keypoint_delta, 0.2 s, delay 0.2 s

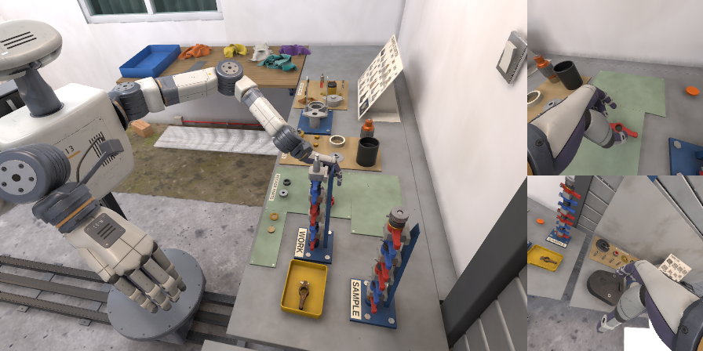R -220 430 258, 0 100 0, 88 0 -48, 96, tips 15 -12 123, 21 106 124, 4 106 125, -13 107 122, -28 104 102. L 165 745 751, 19 87 -46, -92 0 -40, 33, tips 14 -14 124, 15 -80 126, 6 -44 74, -10 -40 66, -21 -39 60. Camera 833, -6 67 74, 100 9 0

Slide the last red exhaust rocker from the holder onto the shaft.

R500500500 L503544503504499502496498498t500500500i500500500m500500500l500500500
